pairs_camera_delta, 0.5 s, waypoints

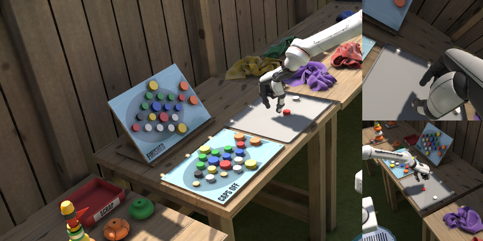R 377 -58 1836, 16 87 47, -57 -31 76, 21, tips 21 37 177, 22 96 178, 9 62 105, -14 57 94, -30 55 85. Base. Camera 1764, -16 -87 -47

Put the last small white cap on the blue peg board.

position x=+116 y=-66 z=+119 rotation rx=+3.8 ry=+18.4 rz=+9.7 grip=-1 thumb thumb_x=+0 thumb_y=+0 thumb_z=+0 index index_x=-1 index_y=-1 index_z=+0 middle middle_x=+0 middle_y=+0 middle_z=+0 ring ring_x=+0 ring_y=+0 ring_z=+0 little little_x=+0 little_y=+0 little_z=+0 | base forward=+0 left=+0 turn_left=+0.0
